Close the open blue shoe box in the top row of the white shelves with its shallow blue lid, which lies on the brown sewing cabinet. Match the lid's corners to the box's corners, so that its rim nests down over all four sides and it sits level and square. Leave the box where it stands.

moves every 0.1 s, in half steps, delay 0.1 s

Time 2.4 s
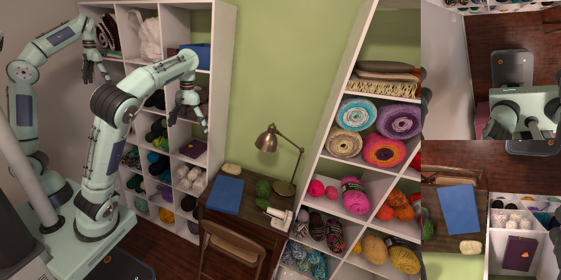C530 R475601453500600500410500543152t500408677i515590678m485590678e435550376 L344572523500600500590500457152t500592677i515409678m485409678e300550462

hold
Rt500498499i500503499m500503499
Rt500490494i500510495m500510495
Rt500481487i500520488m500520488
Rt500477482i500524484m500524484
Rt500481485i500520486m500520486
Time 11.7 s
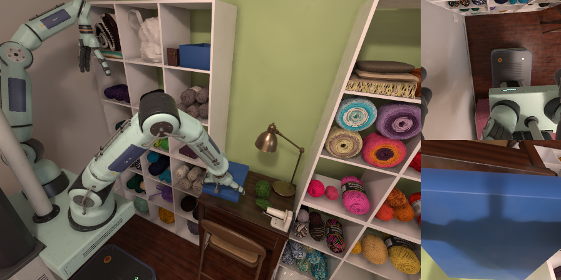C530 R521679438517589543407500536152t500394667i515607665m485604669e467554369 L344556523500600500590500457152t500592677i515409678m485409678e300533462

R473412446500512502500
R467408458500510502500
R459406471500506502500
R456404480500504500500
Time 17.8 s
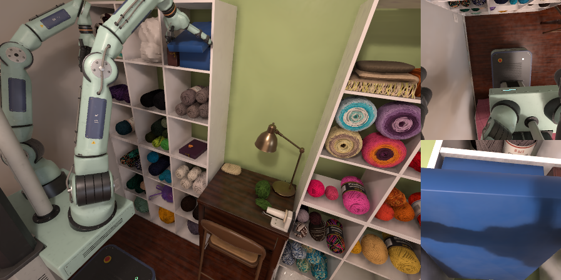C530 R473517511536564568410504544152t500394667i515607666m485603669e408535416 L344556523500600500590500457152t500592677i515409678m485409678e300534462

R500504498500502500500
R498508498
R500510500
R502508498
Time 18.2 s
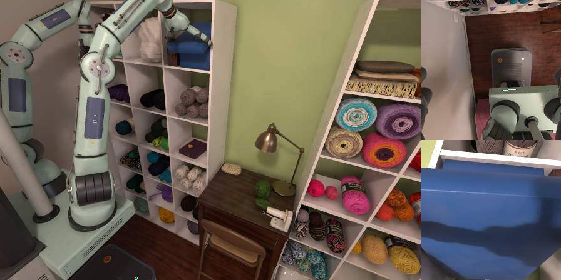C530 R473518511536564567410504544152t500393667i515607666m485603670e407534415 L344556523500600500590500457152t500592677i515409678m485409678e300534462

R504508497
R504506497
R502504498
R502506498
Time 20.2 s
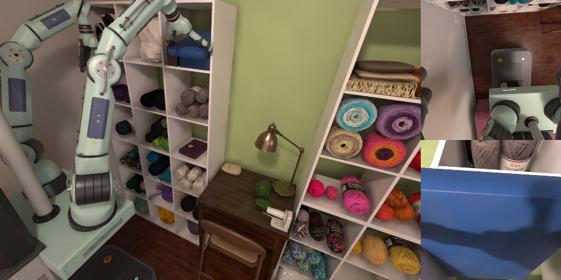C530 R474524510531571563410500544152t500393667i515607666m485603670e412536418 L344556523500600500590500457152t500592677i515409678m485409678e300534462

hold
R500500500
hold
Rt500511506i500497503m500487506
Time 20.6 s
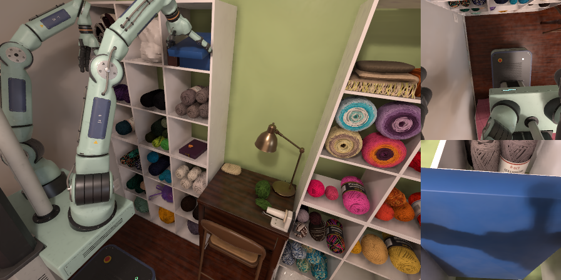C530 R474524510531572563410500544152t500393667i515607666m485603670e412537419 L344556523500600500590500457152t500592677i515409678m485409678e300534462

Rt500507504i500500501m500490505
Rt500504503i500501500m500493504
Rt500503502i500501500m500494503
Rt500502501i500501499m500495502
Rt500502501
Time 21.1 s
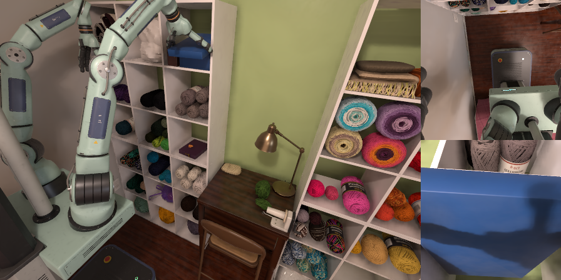C530 R474524510531572563410500543152t500391666i515610664m485604669e412537419 L344556523500600500590500457152t500592677i515409678m485409678e300534462

Rm500496502
Rt500502501m500497501
Rm500498501
Rt500501501m500498501
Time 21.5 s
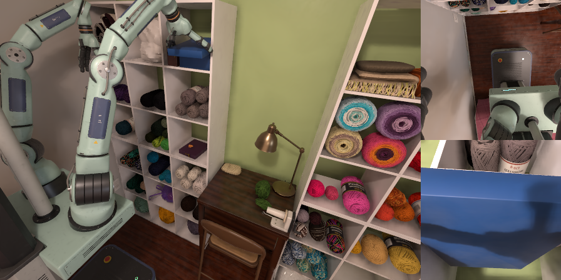C530 R474524510531572563410500543152t500390665i515611664m485604669e412536419 L344556523500600500590500457152t500592677i515409678m485409678e300534462

Rm500499500
Rt500499500i500501500m500501500
Rt500500499i500501499m500501499
Rt500499499i500502499m500501499
Rt500499499i500502499m500501499
Rt500496496i500506497m500504497
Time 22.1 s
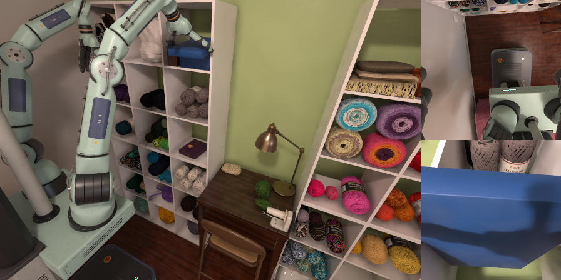C530 R474524510531572563410500544152t500389664i515611664m485605668e412536419 L344556523500600500590500457152t500592677i515409678m485409678e300534462

Rt500493493i500508496m500512493
hold
Rt500495496i500502499m500509495
hold
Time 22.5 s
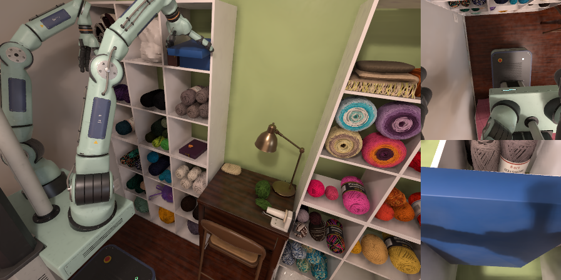C530 R474524510531572563410500543152t500383657i515620659m485616662e412536419 L344556523500600500590500457152t500592677i515409678m485409678e300534462

hold
R495500489
R489502476
R481500461e456480464
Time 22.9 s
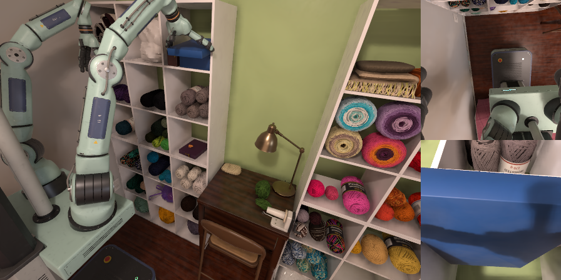C530 R473524509531572563410501544152t500381657i515619660m485619660e409535415 L344556524500600500590500457152t500592677i515409678m485409678e300534462

R476500453e449480457
R474502448
R479506447
R481506443
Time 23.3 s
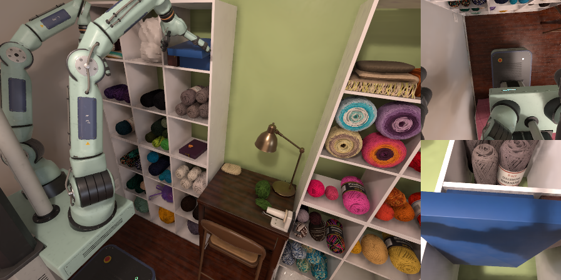C530 R468524499531571563410500543152t500381657i515619660m485619660e398530404 L344556523500600500590500457152t500592677i515409678m485409678e300534462

R489506440498504500500
R512512437500512500500
R537516434502518500500e470496464
R552520436502520500500e474498479
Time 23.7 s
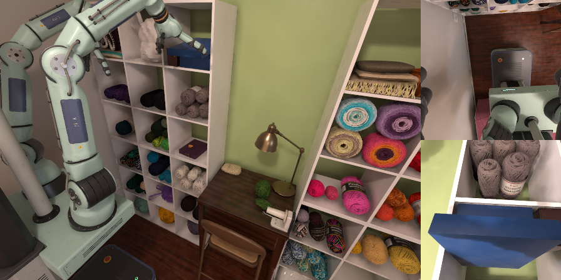C530 R469526486534571562412500548152t500381657i515619660m485619660e391528392 L344556523500600500590500457152t500592677i515409678m485409678e300534462

R560520441500522498500
R563520448500524498500
R562518459502522498500
R550512486502514498500
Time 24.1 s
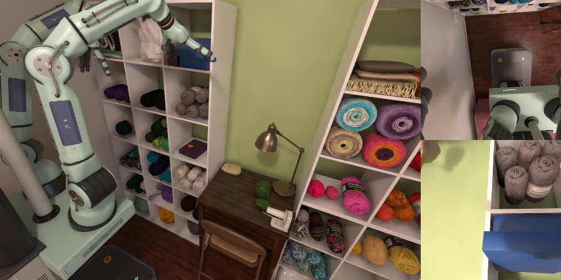C530 R480530475543570558420500560152t500381657i515619660m485619660e389528390 L344556523500600500590500457152t500592677i515409678m485409678e300533462

R535506512500508498500
R521500525
R513498528e515502526
R514494532e520504531
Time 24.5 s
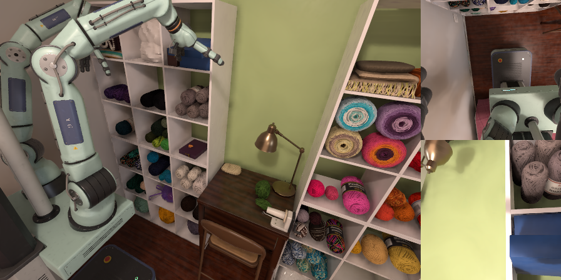C530 R489532476548569555424500566152t500381657i515619660m485619660e393528395 L344556523500600500590500457152t500592677i515409678m485409678e300533462

R517494538e528506534
R521494543e532506534
R521494543e534508535
R519492541e534510537
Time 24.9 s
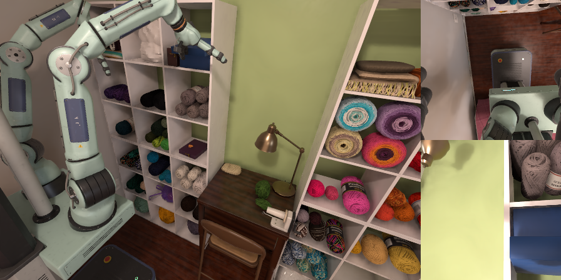C530 R493530484548569555425500566152t500381657i515619660m485619660e400530402 L344556523500600500590500457152t500592677i515409678m485409678e300533462

R517492538e534512537
R518494536e530510534
R514496532
R511496524
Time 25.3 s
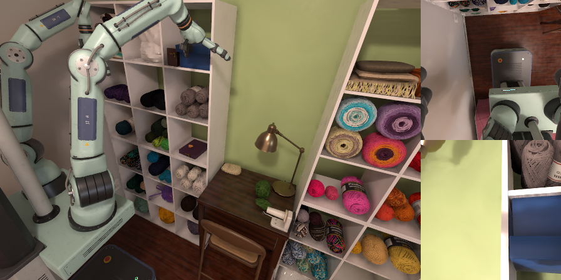C530 R497529492548569555425500566152t500381657i515619660m485619660e406532410 L344556523500600500590500457152t500592677i515409678m485409678e300534462

R506496515
R505496509
R503498508
R503498506
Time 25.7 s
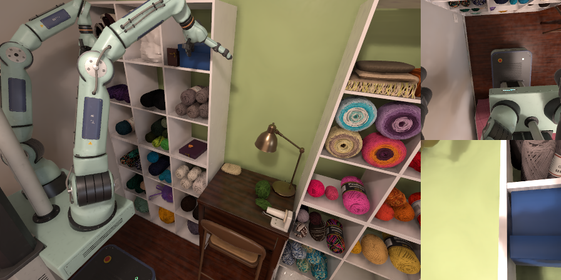C530 R498529495548569555425500566152t500381657i515619660m485619660e409534413 L344556523500600500590500457152t500592677i515409678m485409678e300534462

hold
hold
hold
hold
R495502489
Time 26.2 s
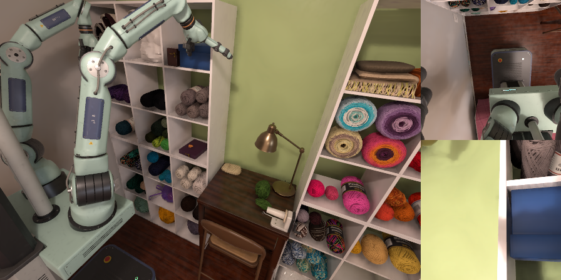C530 R498528495548569555424500566152t500381657i515619660m485619660e409534413 L344556523500600500590500457152t500592677i515409678m485409678e300534462

R491508479
R482512464e455486470
R476516451e441488472
R471518442e431492473
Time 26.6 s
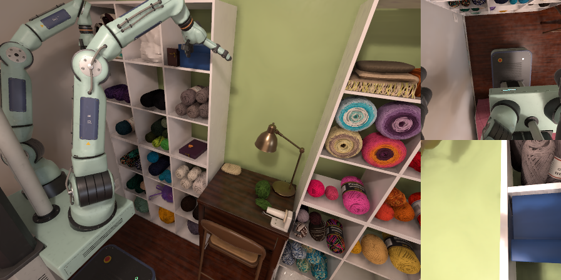C530 R496530490548568555424500565152t500381657i515619660m485619660e400531407 L344556523500600500590500457152t500592677i515409678m485409678e300534462

R468520435e432492465
R468520431e437492456
R468522431e443494455
R473518442
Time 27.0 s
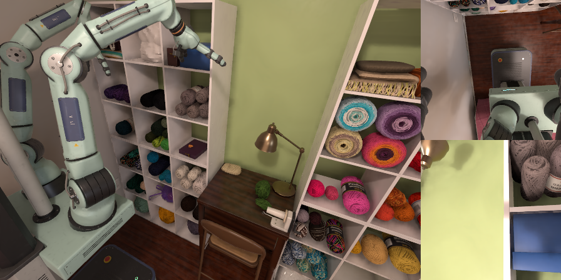C530 R489535476548568556424500565152t500381657i515619660m485619660e386530398 L344556523500600500590500457152t500592677i515409678m485409678e300533462

R481512461
R490508481e491498479
R497504494
R500502498
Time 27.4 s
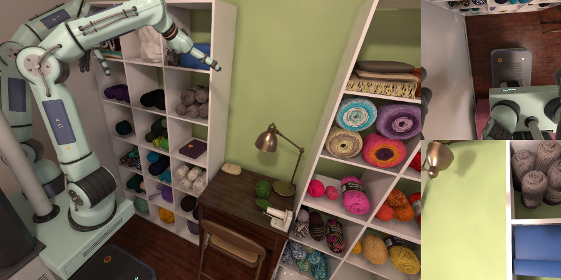C530 R485537469548568556424500565152t500381657i515619660m485619660e382529393 L344556523500600500590500457152t500592677i515409678m485409678e300533462

hold
hold
hold
hold
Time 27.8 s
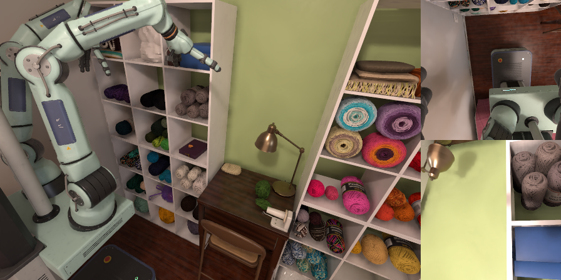C530 R485537469548569555424500566152t500381657i515619660m485619660e382529392 L344556523500600500590500457152t500592677i515409678m485409678e300533462

hold
hold
hold
hold
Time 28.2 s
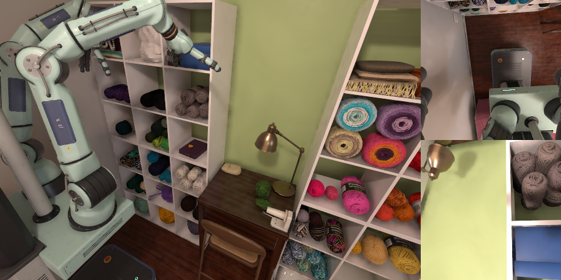C530 R485537469548569555425500566152t500381657i515619660m485619660e382529393 L344556523500600500590500457152t500592677i515409678m485409678e300533462

hold
hold
hold
hold
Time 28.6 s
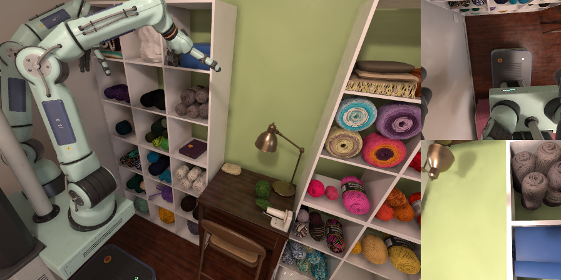C530 R485537469548569555425500566152t500381657i515619660m485619660e382529393 L344556523500600500590500457152t500592677i515409678m485409678e300533462

done
